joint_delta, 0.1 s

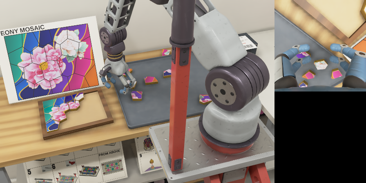R joints -29 45 111 1 24 -14, 672 248 49, -1 1 -100, 75 66 0, 49, tips 18 -32 132, 18 32 131, -18 33 132, -18 -33 132. Torso joints 516. Base. Camera -400 414 903, 76 -17 -63, -25 -97 -4

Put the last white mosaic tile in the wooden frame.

R561518472487507375501t500500500i500500500m500500500r500500500 B500500500
